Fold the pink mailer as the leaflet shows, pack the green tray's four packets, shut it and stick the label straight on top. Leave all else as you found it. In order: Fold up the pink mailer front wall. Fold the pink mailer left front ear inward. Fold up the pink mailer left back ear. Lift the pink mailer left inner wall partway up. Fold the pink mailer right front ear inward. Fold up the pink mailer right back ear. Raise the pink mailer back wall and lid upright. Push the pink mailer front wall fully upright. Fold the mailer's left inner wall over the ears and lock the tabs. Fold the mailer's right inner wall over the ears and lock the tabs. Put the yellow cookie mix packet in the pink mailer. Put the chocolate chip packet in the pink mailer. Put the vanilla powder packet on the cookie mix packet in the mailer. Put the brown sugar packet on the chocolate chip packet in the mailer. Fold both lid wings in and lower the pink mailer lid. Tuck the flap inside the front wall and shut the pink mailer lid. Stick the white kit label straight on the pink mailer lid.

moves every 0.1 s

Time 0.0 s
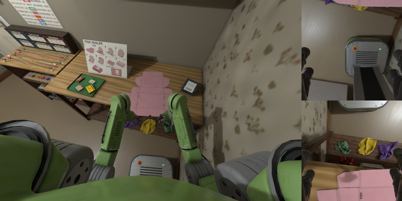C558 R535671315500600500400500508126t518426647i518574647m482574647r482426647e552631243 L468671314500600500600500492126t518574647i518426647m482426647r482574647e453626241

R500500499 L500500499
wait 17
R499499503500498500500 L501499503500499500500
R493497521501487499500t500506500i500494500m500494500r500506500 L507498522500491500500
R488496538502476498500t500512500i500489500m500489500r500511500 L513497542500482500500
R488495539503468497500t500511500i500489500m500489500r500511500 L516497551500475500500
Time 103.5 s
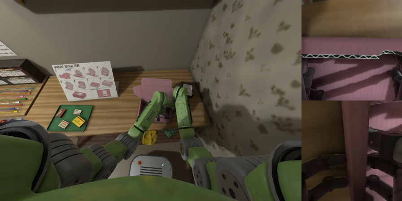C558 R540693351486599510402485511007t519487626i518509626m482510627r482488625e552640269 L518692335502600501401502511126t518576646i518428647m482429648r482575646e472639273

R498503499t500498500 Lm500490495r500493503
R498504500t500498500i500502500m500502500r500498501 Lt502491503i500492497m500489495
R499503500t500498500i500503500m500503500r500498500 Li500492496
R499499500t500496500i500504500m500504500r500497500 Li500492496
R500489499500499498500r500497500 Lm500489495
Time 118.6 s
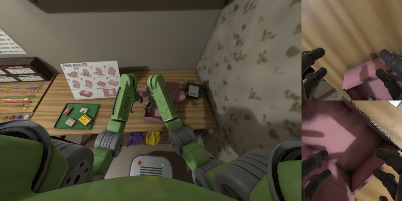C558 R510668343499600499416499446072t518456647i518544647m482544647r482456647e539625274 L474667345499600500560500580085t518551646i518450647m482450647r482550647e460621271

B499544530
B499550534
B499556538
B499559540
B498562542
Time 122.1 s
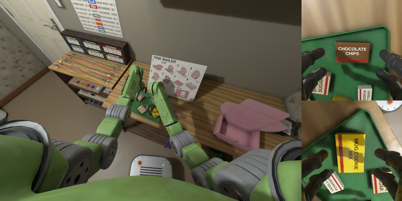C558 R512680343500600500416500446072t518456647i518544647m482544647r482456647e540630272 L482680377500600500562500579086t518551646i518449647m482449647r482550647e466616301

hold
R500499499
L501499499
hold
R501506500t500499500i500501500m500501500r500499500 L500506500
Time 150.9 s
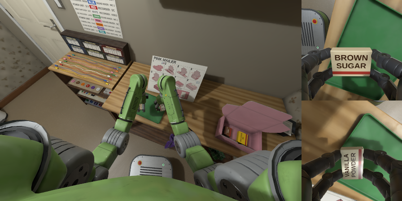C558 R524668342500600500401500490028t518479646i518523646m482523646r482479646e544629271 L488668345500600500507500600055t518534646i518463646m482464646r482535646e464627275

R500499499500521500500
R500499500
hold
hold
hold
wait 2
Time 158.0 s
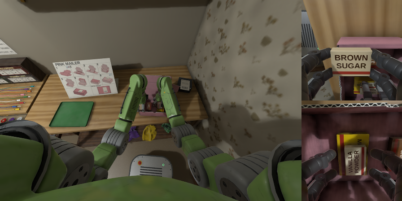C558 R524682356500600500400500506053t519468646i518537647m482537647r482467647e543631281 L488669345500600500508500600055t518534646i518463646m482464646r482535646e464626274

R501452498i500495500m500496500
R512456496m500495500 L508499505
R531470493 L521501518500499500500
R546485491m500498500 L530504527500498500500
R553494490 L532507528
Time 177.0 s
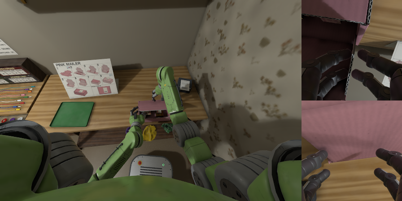C558 R523663357500600507400500506075t518455647i518546646m482546647r482454647e542620281 L483667336501542591401513495008t518516645i518492643m482487644r482507643e433640219

L454497506483502502500m500492503r500511503
L459495507478503503500i500492502
R501502500 L468494505474505504500i500498500
R502508500502498500500 L479494502470506505500r500501500
R503513500503497500500 L487494499468505505500m500502500
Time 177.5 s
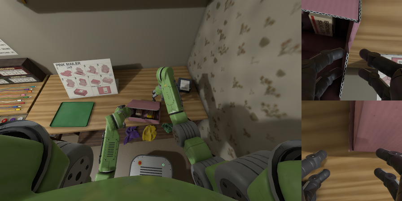C558 R523664358500600508400500505076t518454647i518546646m482546647r482454647e542621280 L461666338503577564400505498022t518519647i518481647m482477648r482519647e452644226

R502517499504498500500 L495495490467504504500m500503499
R501518498505499499500 L504497480469503503500m500504499
R500518497505500500500 L516500468476502502500
R500517496505500500500 L527502463483501501500
R500512497 L538503473488500501500
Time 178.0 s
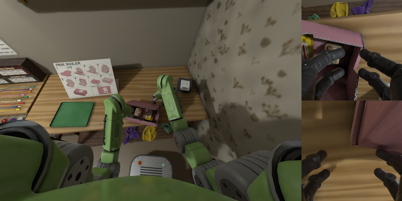C558 R524673357500599516400499503076t518454647i518546646m482546647r482454647e544627274 L465666325501597524400501503022t518519647i518481646m482480647r482519647e454643244

R500509498 L548502487491499501500
R501505500 L553503494491499500500
L552505496491500500500
Ri500501501 L550510498491500500500
L545515498491500500500
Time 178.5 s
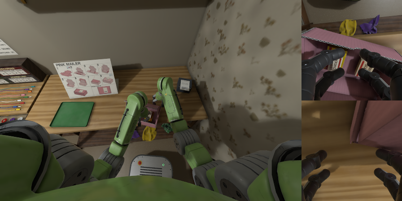C558 R524675358499599516400499503076t518454647i518546646m482546647r482454647e544628274 L491668321500600508400500503022t518519647i518481646m482480647r482519647e459639255

L528517498493500500500
L510516499495500499500
L501519498
L499525499
L500527503
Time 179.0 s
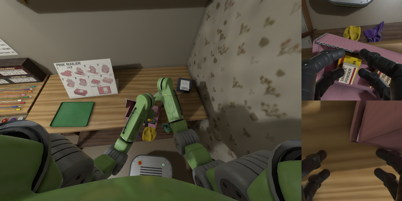C558 R524676358500599517400499503076t518454647i518546647m482546647r482454647e544628275 L498676322501600503400501503020t518518646i518482646m482480647r482519647e461642259

L500524503i500499501
L500524501
R501502502 L501501502500500500500t499503505
Ri500503499 L501501503500500500500t499504507
Lt499504505
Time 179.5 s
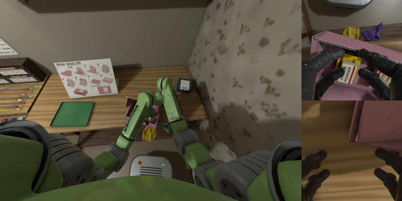C558 R524676358500599517400500503076t518454647i518545647m482546647r482454647e544628275 L498676323499600501400499502021t519517645i518481647m482480647r482519647e463641261

L500504499t498504504
hold
R501498501i500499500 L498504497t498505503i500499500m500499500r500501500
R510490513 L495497493502502499500t498512502i500493500m500494500r500507500
R519479526e501495510 L491489486503504499500t499521501i500488500m500488500r500512500e489493481
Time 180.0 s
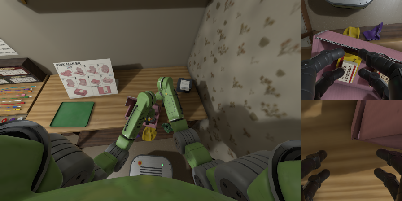C558 R526674360500599517400500503077t518454647i518546646m482546647r482454647e544627276 L498675322500600501400500503025t517520649i518479647m482479647r482520647e462640260

R511474534499501500500e502497515 L485488477504508499500t500527499i500483500m500484500r500517500e483492470
R495476537497501500500 L481493471505512499500t501517498i500482500m500482500r500519500e478495462
R481479538495501499500 L478500469506514499500t501512498i500481500m500481500r500519500e476500458
R473480538496501499500e483450545 L478504471506514499500e487501476
R470483536497501500500 L484513481504510499500m500492499e483506469
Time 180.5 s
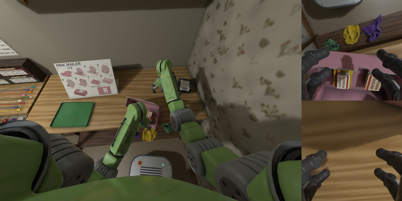C558 R523664379501599511400500505076t518454647i518546646m482546647r482454647e539614298 L488674309503600509403500524077t518548647i518455647m482455647r482545647e451640241

R469480533497501501500 L493521492504505499500
R472474516497501501500 L499525499
R474466495498501500500 L502525502502500500500
R477462479498500500500 L503521505t500499500
R481462474498500501500 L504515508502500499500
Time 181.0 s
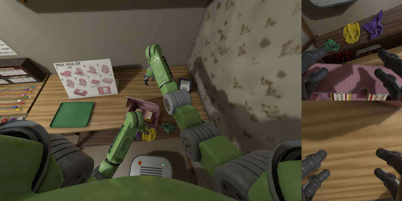C558 R508649383501600505400500506076t518454647i518546646m482546647r482454647e531597306 L487685308504599513404500528081t518548647i518452647m482452646r482548647e448642234

R489476481 L506508513504498499500
R496492491 L509504516506496499500
R500500498 L511502518507495498500
L511501519508494498500
L510500518508493498500
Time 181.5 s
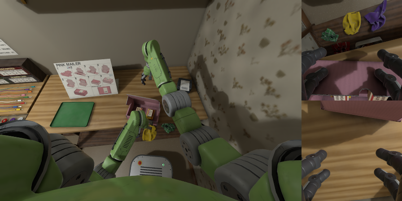C558 R505643379500600504400500506076t518454647i518546646m482546647r482454647e530595305 L491688317506597524402500521080t518548647i518452647m482452646r482548647e449644238

L509500517508493498500
L509500517509494499500m500500501
L509501517509494499500
L509501518509494499500
L508501518508494499500
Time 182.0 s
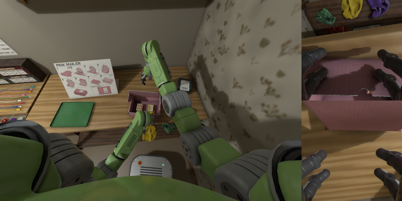C558 R505643379500600504400500506076t518454647i518546646m482546647r482454647e530595305 L496689328504592539400500510080t518548647i518452647m482452647r482548647e451645241

L505500511505496499500
hold
L500500499501500500500
L500500498
hold
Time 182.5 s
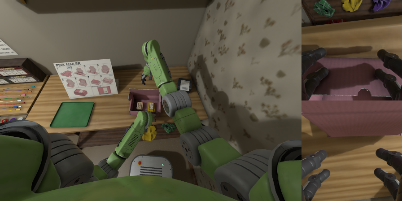C558 R505643379500600504400500506076t518454647i518546646m482546647r482454647e530595305 L497689331503590543400501506080t518548647i518452647m482452647r482548647e451645242

R501500497 Le501508502
R500503484
R499508470
R499510470
R499513477
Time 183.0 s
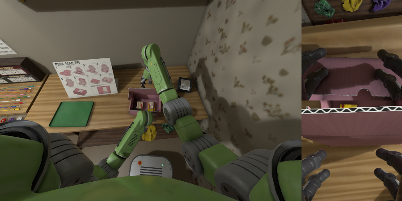C558 R504644370500600505400500506076t518454647i518546646m482546647r482454647e531601297 L497687331503590543400501506080t518548647i518452647m482452647r482548647e451645242

R499513483
R500515487
R500516488
R500519488t501501500
R500516490i500500501 Lm500500499
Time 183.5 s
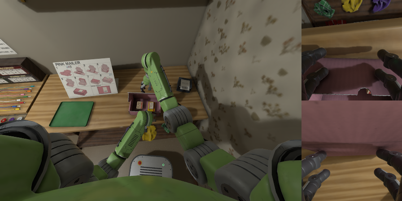C558 R504649365499600505400499506077t518453646i518546646m482546647r482454647e532607293 L497687330503590543400501506080t518548647i518452647m482452647r482548647e451645242

hold
hold
Ri500499502
R499511495t501503501i500496502m500498500r500502500 Lt500498500i500502500m500503500r500497500
R500503498t501508500i500491501m500492500r500507500 Lt500493500i500507500m500508500r500492500
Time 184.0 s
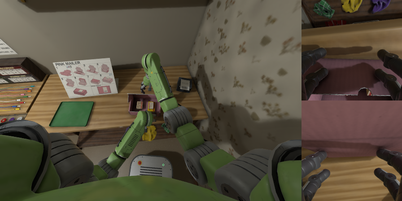C558 R504650365499600505400499506077t518453646i518546646m482546647r482454647e532608293 L497687330503590543400500506079t518547647i518452647m482452646r482548646e451645243

R500494503499499499500t501512500i500487501m500488500r500512500 Lt500489500i500511500m500513501r500488501
R500485512t501512500i500488500m500488500r500512500 Lt500490500i500512500
R503479519500499499500t500512500i500488500m500488500r500512500 L499498500t500489500i500512500m500512500r500488500
R517481518500496499500t500511500i500488500m500489500r500511500 L490490489499500500500t500489500i500512500m500512500r500488500
R534486513500492500500t500511497i500483496m500484496r500516496 L478480479497500500500t500495500i500504500m500504500r500495500
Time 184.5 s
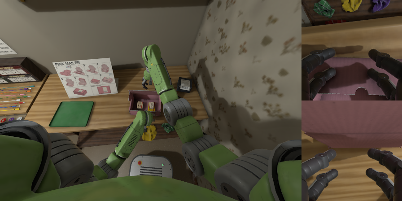C558 R507643371501600503400500503045t519470647i518531647m482530647r482470647e532600298 L495685329503591542400501506048t518532647i518468647m482467647r482533647e451645240

R547490506500489500500t500501500i500499500m500499500r500502500 L468473480495500500500t500492498i500513497m500513497r500487497
R554493501499488500500t500501500i500499500m500499500r500501500 L461472487493500501500t500498500i500502500m500502500r500498500
R557496499498487500500t500509498i500488497m500488497r500512497 L458472492492500501500t500498499i500503499m500503499r500496499
R556497499499487499500t500500501i500500501m500500501r500500501 L458472495492500501500t500487497i500517495m500517495r500482495
R554497493499486499500t500504500i500493499m500493499r500507499 L459471500492505502500t500499500i500501500m500500501r500499500
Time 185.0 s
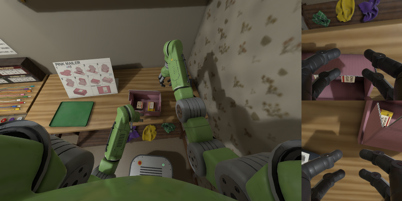C558 R534640373500600502402500481023t519480645i518518644m482518644r482482645e545598298 L475671323504595532400502506031t518524645i518477645m482476645r482523645e451642236

R551498484499484499500t500495502i500507502m500507502r500493502 L461469507491511504500t500495499i500508498m500508498r500492498
R544500470499483499500 L468468517490518505500t500506502i500492503m500492503r500509503
R536503459499483499500 L475467526490525505500i500494502
R531504452499484499500t500499500 L480468532491530506500
R528505451499484499500 L484470534491532506500
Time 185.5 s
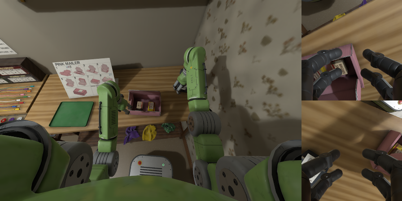C558 R556640356500600501412501453034t519475647i518525646m482524646r482476646e554600281 L459655333504599514409498542033t518525646i518476646m482476646r482524646e455629256

R526505450499483499500e507509457 L485470535491533506500e499472528
R525505452499484500500 L487471534492531505500
R517503468498490500500e503513478 L491480523494520503500
Re501509496
L499499501501502501500
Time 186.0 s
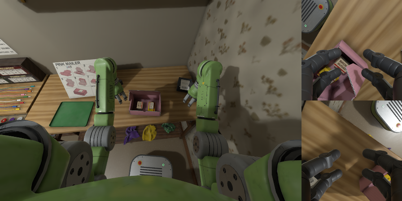C558 R567642338500600501424500435034t519475646i518525646m482525646r482475646e557606266 L454644346501600500435501576034t518525646i518475647m482475647r482525647e454610274

hold
hold
hold
hold
hold
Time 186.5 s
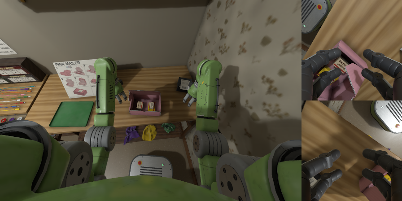C558 R566642338500600500424500435034t519475646i518525646m482525646r482475646e557606266 L454644346501600501435499576034t518525646i518475647m482475647r482525647e454610274

R500501499
hold
hold
hold
B499504501
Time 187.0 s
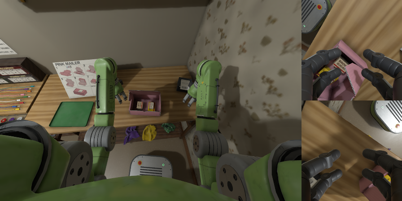C558 R566643338500600500424500435034t519475646i518525646m482525646r482475646e557606266 L454644346500600501435499576034t518525646i518475647m482475647r482525647e454610274

B497514504
L499500498 B493528506
B491536508
B492533507
B495521505
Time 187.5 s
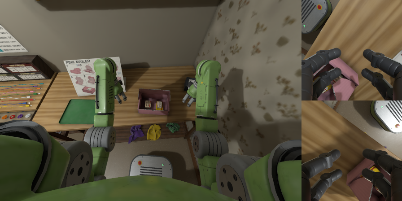C558 R567642338501600500424501435034t519475646i518525646m482525646r482475646e560606266 L454645346501600501435500576034t518525646i518475647m482475647r482525647e458611274

hold
R511503501500500501500
hold
hold
hold
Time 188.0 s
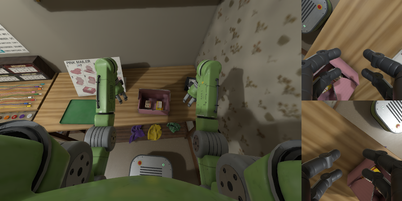C558 R565643338499600500424499435034t519475646i518525646m482525646r482475646e554606266 L453644346500600501435499576034t518525646i518475647m482475647r482525647e451610273

hold
hold
hold
L503499500
hold
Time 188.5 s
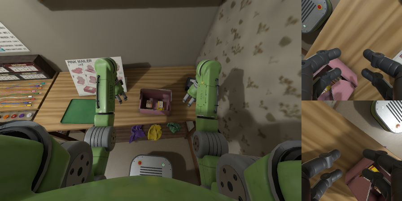C558 R566643338500600500424500435034t519475646i518525646m482525646r482475646e557606266 L454644346501600501435500576034t518525646i518475647m482475647r482525647e454610274

R500501499501501501500 L504500499501499500500
R488503499509509502500 L513503497508491496500
R476506499516517504500 L524505496515483493500
R470508497520521506500 L531507495519479491500
R469509498522522507500e493545466 L535507495521478490500e504533463
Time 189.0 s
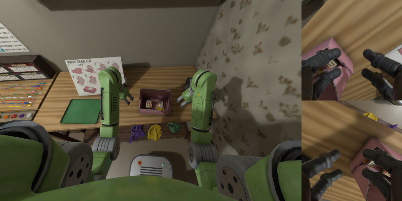C558 R557646339497597524410508457034t519475646i518525646m482525646r482475646e555620259 L465647346507597524418492557034t518525646i518475647m482475647r482525647e456626268

R468510499523523507500 L538507496522477490500
R467510499524524507500 L540507497523476489500
R470507504522522507500 L536505502520479490500
R475504513518518507500 L530502510516484491500
R483501521512511505500 L521500519511490494500
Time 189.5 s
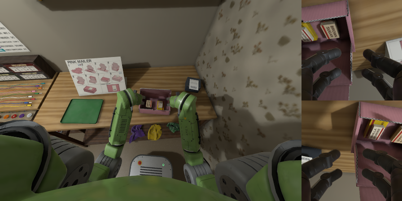C558 R541650344503582557400506496034t519475646i518525646m482525646r482475646e552636243 L483649349507582557403493521034t518525646i518475647m482475647r482525647e456638252

R492500526 L512500525505495497500
R498505525 L505505525
R500513520 L502514519
R501518515501501500500 L502519515
R501518513 L501519513
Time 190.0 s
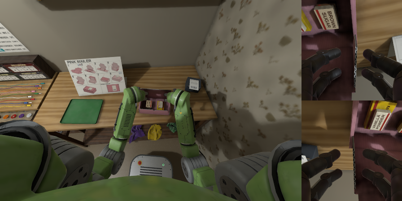C558 R541656355503580559400505499034t519475646i518525646m482525646r482475646e551638249 L486655360506580559402494519034t518525646i518475647m482475647r482525647e458639257

R501514509 L500513509
L500506503
hold
hold
R500499499
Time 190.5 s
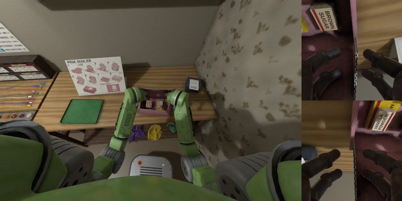C558 R541658357503580560400505499034t519475646i518525646m482525646r482475646e551639250 L486658362507580559402494519034t518525646i518475647m482475647r482525647e458640258

hold
hold
R500499500
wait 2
Li500501500m500501500r500499500
Rt500505500i500495500m500496500r500505500 Lt500495500i500505500m500505500r500495500
hold
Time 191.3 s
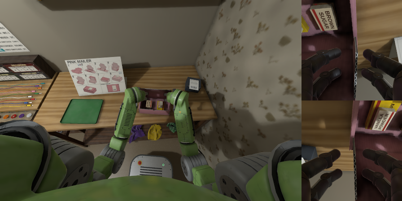C558 R541658357503580560400505499033t519476646i518524646m482524646r482476646e551639250 L486658362507580559402494519032t518524646i518476647m482476647r482524647e458640258

Rt500505500m500495500 Li500505500m500505500r500495500
Rt500505500i500495500m500496500r500505500 Lt500495500i500505500m500505500r500495500
Rt500505500i500495500m500496500r500505500 Li500505500m500505500r500495500
Rt500505500m500496500r500505500 Lt500495500i500505500m500505500r500495500
Rt500505500i500495500m500496500r500505500 Lt500495500i500505500m500505500r500495500
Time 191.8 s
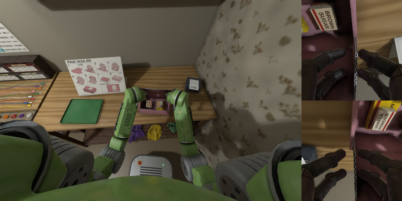C558 R541658357503580560400505499016t519484646i518517646m482518646r482484646e551639250 L486658362507580559402494519017t518516646i518484647m482483647r482516647e458640258

Rt500505500i500495500m500496500r500505500 Lt500495500i500505500m500505500r500495500
Rt500505500i500495500m500496500r500505500 Lt500495500i500505500m500505500r500495500
Rt500505500i500495500m500496500r500505500 Lt500501500i500505500m500505500r500495500
Rt500505500i500495500m500495500r500505500 Li500505500m500505500r500494500
Rt500505500i500495500m500495500r500505500 Li500505500m500505500r500499500
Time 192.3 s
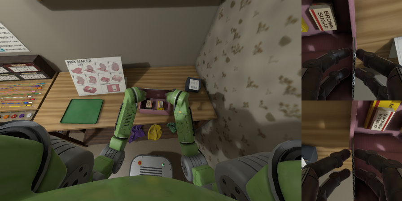C558 R541658357503580560400505499002t519492646i518510647m482512646r482490647e551639250 L486658362507580559402494519007t518514647i518491647m482490647r482511647e459640258

Rt500504500i500495500m500495500r500505500 Li500505500m500505500
Rt500499500i500499500m500495500r500504500 Lt500492497i500510495m500510495r500488494
Rt500508496i500489494m500490495r500510495 Lt500480491i500524485m500524485r500472484
Rt500519489i500473484m500474485r500525485 Lt500472484i500536472m500536472r500460472
Rt500529481i500461472m500462472r500537472 Lt500474484i500537471m500537471r500459470
